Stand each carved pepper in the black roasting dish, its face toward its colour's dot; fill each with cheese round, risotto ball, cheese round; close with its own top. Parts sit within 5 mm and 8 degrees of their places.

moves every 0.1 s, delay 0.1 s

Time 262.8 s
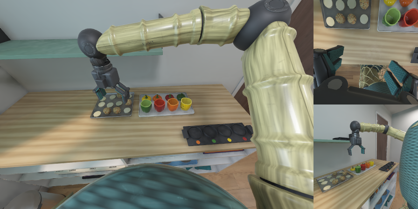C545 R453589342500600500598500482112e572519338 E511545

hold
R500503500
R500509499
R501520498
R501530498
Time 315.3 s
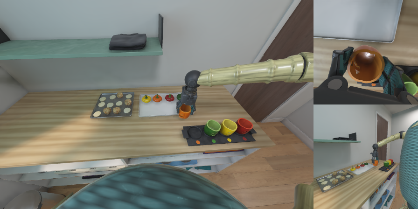C545 R549632361500600500600500491075e648533306 E511545

R512499477500472500500
R513499477499472500500e517507482
R513500478499472500500e518509482
R513500477499472500500e517508481
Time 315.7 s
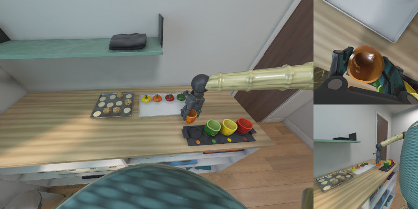C545 R555632351500600501594500533075e656536298 E511545

R513500476499473499500e517506480
R514501475500475499500e516508479
R512506479500482500500
R508510485499490500500
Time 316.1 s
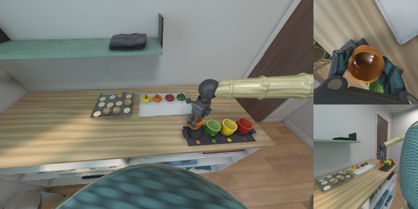C545 R561632340500600501573499569075e664539289 E511545

R504511492499495500500
R501508497
R500504498
hold
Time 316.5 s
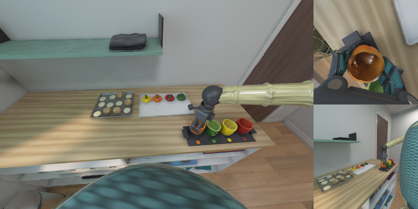C545 R563637336500600500565500576075e667542286 E511545

hold
hold
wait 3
R500504498
R501509497500499500500
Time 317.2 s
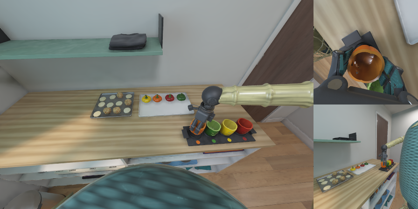C545 R563637336500600500566500575075e667542286 E511545

R501511498
R500510499
R499508499e501507502
R499505500
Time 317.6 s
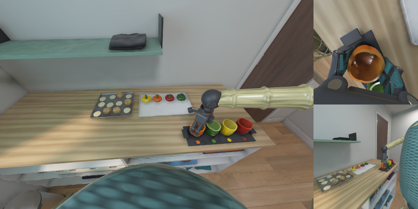C545 R564641335500600500565500576075e667544287 E511545

R500502500
hold
hold
R500500500500499500512
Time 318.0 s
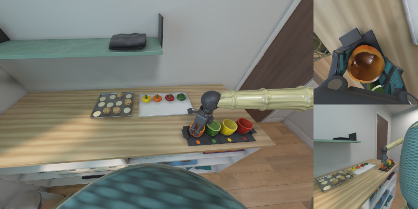C545 R564643335500600500565500576075e667545287 E511545

hold
hold
hold
hold
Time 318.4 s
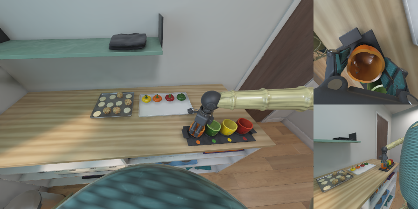C545 R564643335500600500564500577087e667545287 E511545

hold
R499493500
R499485500
R498475501
R494469502e498486496
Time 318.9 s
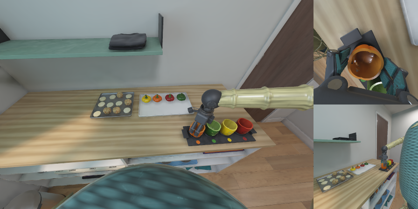C545 R564639335499600500564500577087e667544286 E511545

R484474506e490486509
R472483511e479485525
R458492518e466484541
R446498522500500500477e456485551
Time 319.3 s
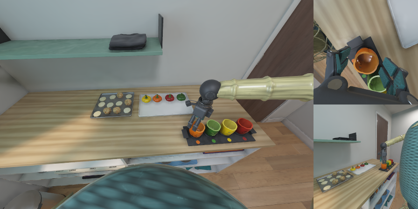C545 R557629337500600500564500577087e662537290 E511545

R441504523e450491554
R441508523e448496552
R443509523e448499547
R442509523e447502544
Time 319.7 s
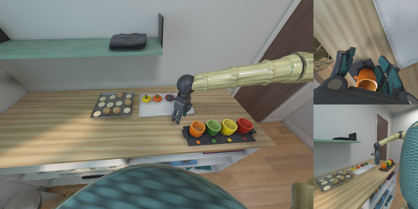C545 R533630347500600499564500577064e641532313 E511545

R441509523e445503540
R441510524e445506537
R441509524e445508533
R442508523e445509529
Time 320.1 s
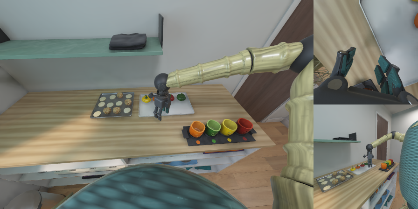C545 R508634357500600499564500577064e617534331 E511545

R442509523e445511526
R442508524e445512523
R443508524e447512519
R446507523e448513516
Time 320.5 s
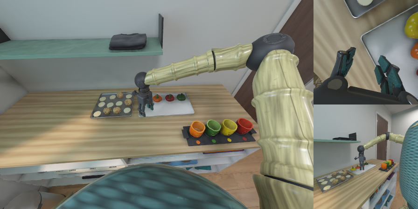C545 R482637367500600499564501577064e592538343 E511545

R451507520502500500500e453515513
R457506518e458512509
R463505516e463511507
R468504514e469510505
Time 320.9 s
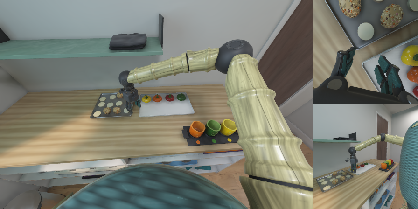C545 R460640376501600500564500577064e570544348 E511545

R474504511
R480504509
R487502507
R492502504
